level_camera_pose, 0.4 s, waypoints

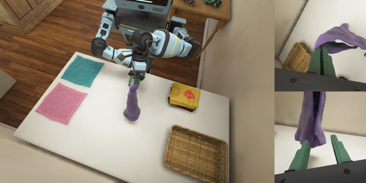R 12 767 444, -26 5 -96, -91 -34 23, 43. L 22 555 331, -8 85 -52, -10 51 85, 3. Base. Camera 969, 4 88 46, 100 -5 0
R503692361474505404409466523043 L506639333492585448490551585003 B500500500

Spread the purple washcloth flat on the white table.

R502692357 L506639333492585448489551585002
